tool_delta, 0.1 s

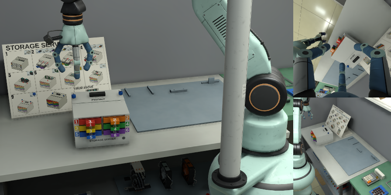R -215 457 1167, -1 100 -1, -27 1 96, 70, tips 0 -43 147, 37 21 146, -37 21 147. Base. Camera 763, 1 43 90, 100 -2 0

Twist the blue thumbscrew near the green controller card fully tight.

done
